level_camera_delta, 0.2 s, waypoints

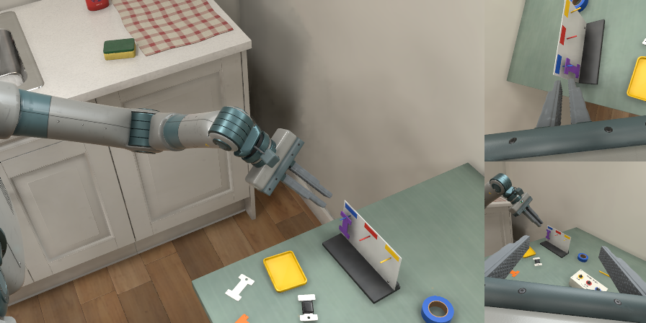R 60 774 366, 40 20 89, 92 -3 -40, 128. L 119 935 846, 70 71 -8, -58 49 -65, 13. Camera 1063, -4 70 72, 100 5 0

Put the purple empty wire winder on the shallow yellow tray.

R500500500500500500500 L513507494500498500500
